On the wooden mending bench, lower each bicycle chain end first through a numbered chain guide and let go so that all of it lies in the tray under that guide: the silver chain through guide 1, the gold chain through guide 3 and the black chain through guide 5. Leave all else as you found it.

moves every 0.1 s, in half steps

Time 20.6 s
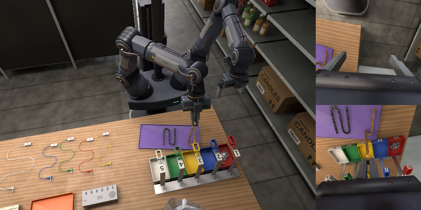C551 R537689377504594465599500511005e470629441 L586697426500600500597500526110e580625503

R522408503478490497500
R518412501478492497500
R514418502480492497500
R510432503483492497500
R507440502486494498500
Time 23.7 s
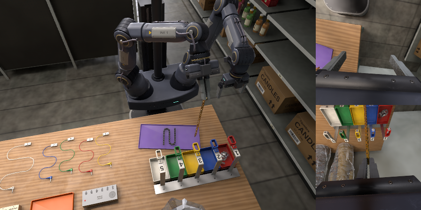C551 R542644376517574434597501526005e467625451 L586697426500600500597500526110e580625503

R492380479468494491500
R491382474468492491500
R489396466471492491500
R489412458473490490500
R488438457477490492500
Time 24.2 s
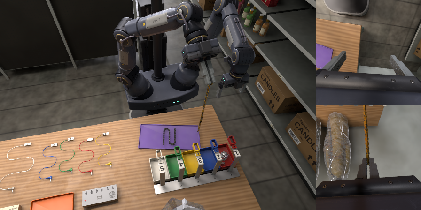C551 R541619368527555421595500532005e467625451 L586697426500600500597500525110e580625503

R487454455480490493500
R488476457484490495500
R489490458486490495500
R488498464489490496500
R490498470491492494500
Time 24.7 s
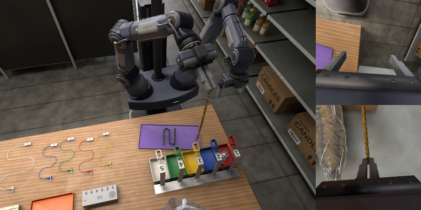C551 R538613355538540417591500541005e462625448 L586697426500600500597500525110e580625503

R492498476492494496500
R494498482492494496500
R494498489493494498500
R495498494495494496500
hold
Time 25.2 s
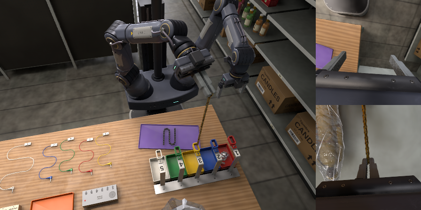C551 R537613351543534417589500546005e458625447 L586697426500600500597500525110e580625503

hold
hold
hold
hold
hold
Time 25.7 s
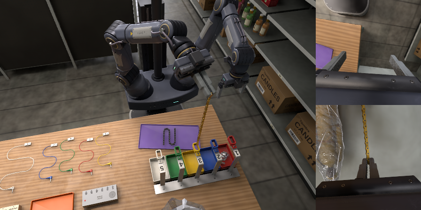C551 R537613351544534417589500546005e458625447 L586697426500600500597500525110e580625503

hold
hold
hold
R498512501
R498528501501500502500
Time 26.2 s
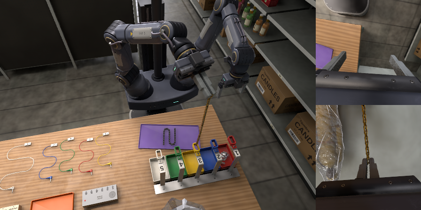C551 R537615351543534417589500546005e458625447 L586697426500600500597500525110e580625503

R496546501505502504500
R496556501512504506500
R498572501519504509500
R500586500523506511500
R499600498527508513500
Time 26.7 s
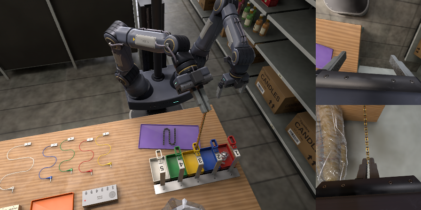C551 R537634350537549421590500543005e458625447 L586697426500600500597500526110e580625503

R498600501527508513500e514510475
R498604501528506511500e514510472
R498602501528506511500e520512473
R498600501527506510500
R498602501527508510500
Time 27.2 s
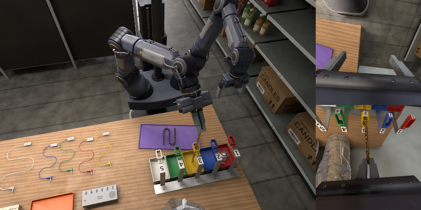C551 R537660350527570434593500537005e463628440 L586697426500600500597500526110e580625503

R497594500526508511500
R498590501524506509500
R498580501522504506500
R497564502516504505500
R497548502514504505500
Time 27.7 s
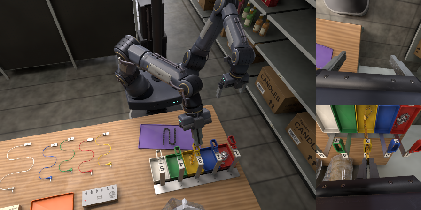C551 R537684350517585450595500532005e469633433 L586697426500600500597500525110e580625503

R498534501510502503500
R498516501
R497504502503500500500
hold
hold
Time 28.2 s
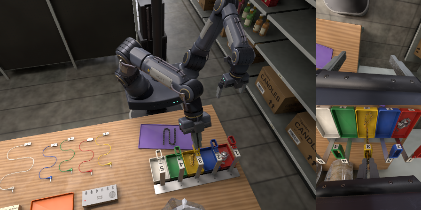C551 R537688350515587453595500531005e470635431 L586697426500600500597500525110e580625503

hold
hold
R498496501498500501513
R498494501
hold
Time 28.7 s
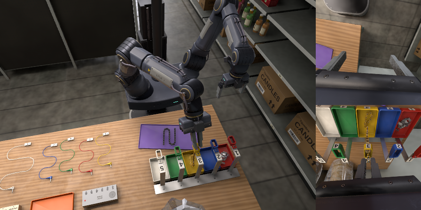C551 R537687350515587452595501531018e470635431 L586697426500600500597500526110e580625503

hold
hold
hold
hold
hold
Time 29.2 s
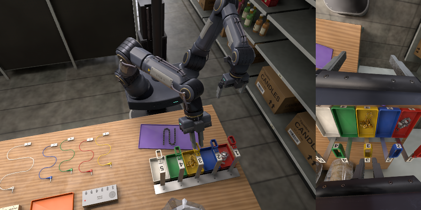C551 R537687350515587452595501531018e470635431 L586697426500600500597500525110e580625503

hold
R490496520507504500500
R480496540513510500500
R462506556520514503500
R448520564524516505500
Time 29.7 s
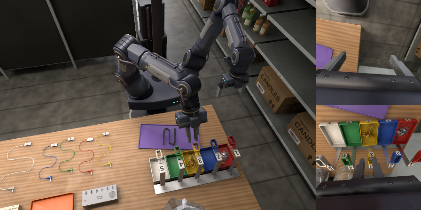C551 R531688358510592461597499524018e468633433 L586697426500600500597500525110e580625503

R438538564526518505500
R436550558526518505500
R436560548525516504500
R439566542524516502500
R443572537523516501500
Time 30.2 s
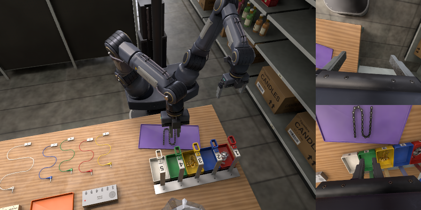C551 R514704372502598482600499508018e459630436 L586697426500600500597500526110e580625503

R448576534523516501500
R459574528521514502500
R468568524518512501500
R476554518514510499500
R484538512510506500500
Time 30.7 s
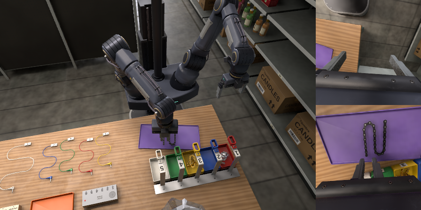C551 R505721377501600498600499496018e457632433 L586697426500600500597500525110e580625503

R492518506506502501500
R497506502
hold
hold
R498516501
R496532501
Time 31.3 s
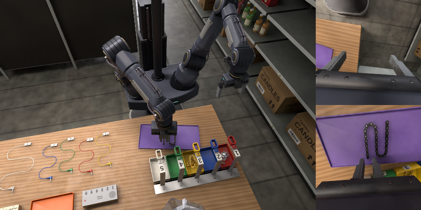C551 R505724378500600500600500496018e457633431 L586697426500600500597500525110e580625503

R496534501
R498526501
R500520503
R498514501
R498506501
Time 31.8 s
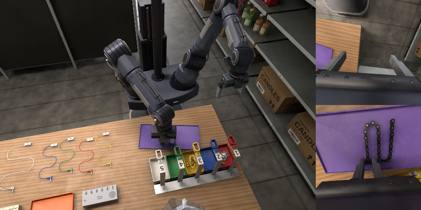C551 R504732378500600500600500496018e458635429 L586697426500600500597500525110e580625503

hold
R501498502500502500482
hold
R498498501
hold
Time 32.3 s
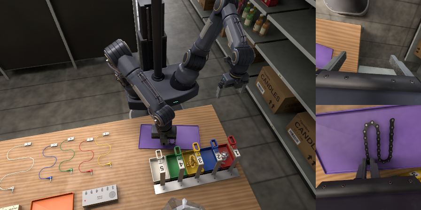C551 R505732378500600500600500495006e459635429 L586697426500600500597500526110e580625503

hold
hold
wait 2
R500480500494498499500
R501460502490496500500
R504436502484494502500
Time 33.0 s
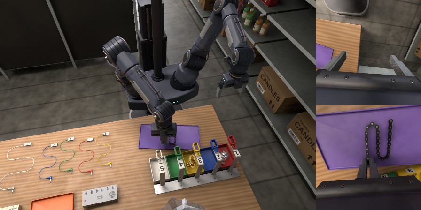C551 R505726378500600495600500497005e457633431 L586697426500600500597500526110e580625503

R508420501481494501500
R514410502478494501500
R517406503477494499500
R521406502477494499500
R524406502478494501500
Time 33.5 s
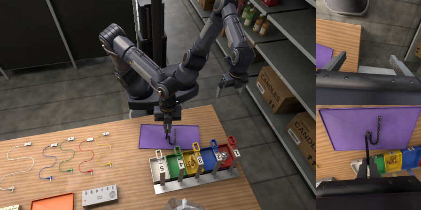C551 R509702378501597475600500503005e453627443 L586697426500600500597500525110e580625503

R527404503477494499500
R527408503477494499500
R524406502477494499500
R524406502477494499500
R520412503479494498500
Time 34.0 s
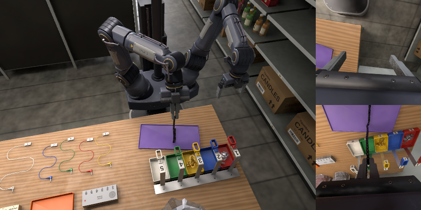C551 R516677378504590456600500509005e451624451 L586697426500600500597500526110e580625503

R515420504482494499500
R510430503483496497500
R504440502486496498500
R504454502489498498500
R501466502492498499500
